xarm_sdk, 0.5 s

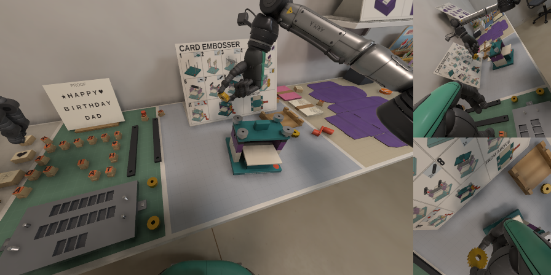R 585 -60 174, -36 73 -58, 23 -53 -81, 19, tips 14 21 125, 15 66 126, 6 45 63, -10 43 56, -22 41 51. L 329 303 243, 8 -13 -99, -58 80 -15, 33, tips 16 -23 124, 23 -71 126, 6 -70 125, -10 -40 66, -21 -39 60. Base. Head 0 32. Camera 198 1 387, 69 0 -72, 0 -100 0
right.set_servo_cartesian([584.6, -60.5, 173.6, -125.4, 1.6, 25.4])
right.set_gripper_position(168)
right.move_thumb(14.3, 21.5, 124.7)
right.move_index(15.1, 66.3, 125.7)
right.move_middle(6.4, 44.6, 63.4)
right.move_ring(-9.9, 43.1, 56.0)
right.move_little(-21.6, 41.4, 51.2)
left.set_servo_cartesian([328.9, 303.4, 242.6, -171.5, -0.5, -144.3])
left.set_gripper_position(290)
left.move_thumb(15.5, -22.8, 124.4)
left.move_index(23.4, -70.9, 125.7)
left.move_middle(6.3, -70.3, 125.3)
left.move_ring(-9.9, -40.2, 65.8)
left.move_little(-21.4, -39.2, 59.7)
base.move(0.0, 0.0, 0.0)
head.move(-0.1, 31.7)

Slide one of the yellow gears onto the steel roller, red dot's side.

right.set_servo_cartesian([589.5, -150.9, 165.0, -116.6, 15.1, 12.1])
right.set_gripper_position(35)
right.move_thumb(14.6, 30.8, 123.2)
right.move_index(15.7, 56.5, 123.5)
right.move_middle(6.3, 44.3, 63.4)
right.move_ring(-9.9, 43.1, 57.0)
right.move_little(-21.2, 41.4, 51.3)
left.set_servo_cartesian([328.9, 302.7, 242.9, -171.5, -0.5, -144.3])
left.move_thumb(15.5, -22.8, 124.9)
left.move_index(24.2, -71.2, 125.9)
left.move_middle(5.5, -70.3, 125.6)
left.move_ring(-9.9, -39.8, 66.1)
left.move_little(-21.2, -39.2, 59.9)
base.move(-0.1, 0.2, 0.0)
head.move(0.0, 31.7)
